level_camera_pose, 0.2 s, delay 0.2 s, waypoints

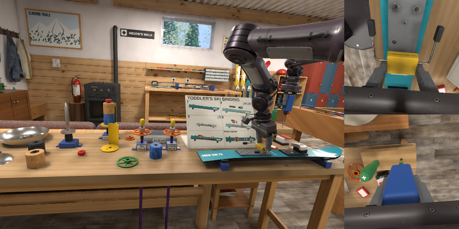R 771 149 1095, 0 100 -1, 99 0 16, 42. L 444 300 725, 24 97 3, -14 0 99, 51. Base. Camera 385, 1 24 97, 100 -6 0
R693537524500600499599500516042 L611575431524597503486500599051 B500500500

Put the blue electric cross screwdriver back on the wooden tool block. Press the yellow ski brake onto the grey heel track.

R693542524500600499599500517032 L611575431524597504485500599041 B500499500
